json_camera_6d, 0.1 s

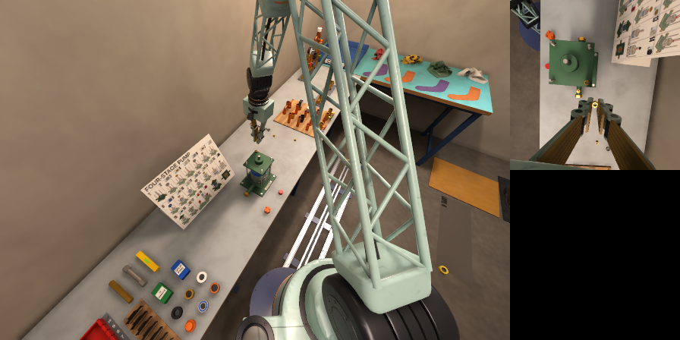R 14 -172 1007, -1 55 83, -80 -50 33, 12. Base. Head -2 55. Camera 1761, 0 -58 -82
{"arm": {"position": [0.014, -0.172, 1.007], "rotation": [-0.598, 0.665, -0.448, -0.802, -0.500, 0.328], "gripper": 0.012}, "base": [0.000, 0.000, 0.000], "head": [-0.038, 0.955]}

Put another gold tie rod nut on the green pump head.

{"arm": {"position": [0.019, -0.145, 0.960], "rotation": [-0.576, 0.668, -0.470, -0.817, -0.470, 0.334], "gripper": 0.000}, "base": [0.000, 0.000, 0.000], "head": [-0.037, 0.955]}
